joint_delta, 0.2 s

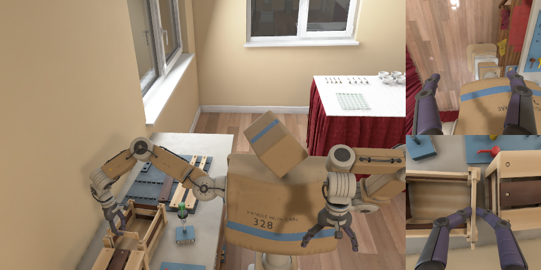R joints 39 124 -84 81 -58 47 62, 32 -668 182, 9 25 -96, 99 -10 7, 0, tips 0 -8 145, 0 8 146. L joints 152 17 -94 108 -84 60 -87, 250 132 439, 0 0 -100, 0 -100 0, 126, tips 0 75 146, 0 -74 147. Torso joints 532. Base. Camera 1016 -81 1271, -85 -17 -50, -16 98 -6

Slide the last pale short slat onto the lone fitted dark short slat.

R506496495501503494503500t500527484i500461471 B500500500
